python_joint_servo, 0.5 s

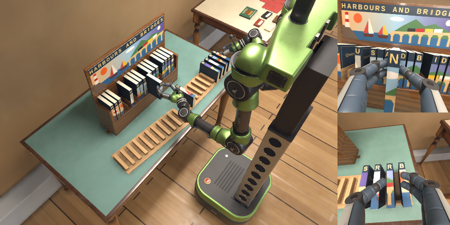R joints 47 -5 108 59 -102 41, 478 -403 187, 71 0 -71, -1 -100 0, 29, tips 0 -24 145, 12 22 147, -12 22 147. L joints -5 -15 96 115 -35 -30, 575 143 239, 99 7 12, 7 -100 1, 18, tips 0 17 144, 12 -18 146, -12 -18 146. Torso joints 717. Base. Camera -154 982 1480, 37 -47 -80, -78 -62 0
right.servo_j([0.812, -0.088, 1.893, 1.026, -1.784, 0.714])
right.gripper.move(0.029)
right.move_thumb(0.000, -0.024, 0.145)
right.move_index(0.012, 0.022, 0.147)
right.move_middle(-0.012, 0.022, 0.147)
left.servo_j([-0.088, -0.267, 1.668, 2.011, -0.602, -0.531])
left.gripper.move(0.018)
left.move_thumb(0.000, 0.017, 0.144)
left.move_index(0.012, -0.018, 0.146)
left.move_middle(-0.012, -0.018, 0.146)
torso.move(0.717)
base.move(0.000, 0.000, 0.000)

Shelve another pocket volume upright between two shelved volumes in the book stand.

right.servo_j([0.814, -0.089, 1.894, 1.026, -1.785, 0.714])
right.gripper.move(0.030)
right.move_index(0.012, 0.023, 0.147)
right.move_middle(-0.012, 0.023, 0.147)
left.servo_j([-0.069, -0.070, 1.464, 1.994, -0.619, -0.522])
left.gripper.move(0.005)
left.move_thumb(0.000, 0.015, 0.143)
left.move_index(0.012, -0.016, 0.146)
left.move_middle(-0.012, -0.017, 0.145)
